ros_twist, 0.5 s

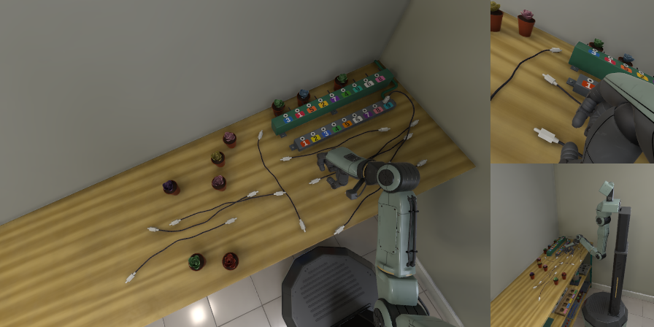R 499 -102 35, 2 24 -97, 100 -6 0, 13, tips 22 34 129, 23 79 131, 8 52 89, -13 48 80. Base. Camera 347 191 840, 38 -8 -92, -45 -88 -11

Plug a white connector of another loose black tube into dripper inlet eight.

twist: {linear: {x: 0.007, y: 0.036, z: -0.030}, angular: {x: 0.01, y: 0.00, z: -0.02}}
gripper: {position: 0.013}
thumb: {thumb_x: 0.000, thumb_y: 0.000, thumb_z: 0.000}
index: {index_x: 0.000, index_y: 0.000, index_z: 0.000}
middle: {middle_x: 0.000, middle_y: 0.000, middle_z: 0.000}
ring: {ring_x: 0.000, ring_y: 0.000, ring_z: 0.000}
cmd_vel: {linear: {x: 0.000, y: 0.000}, angular: {z: 0.000}}
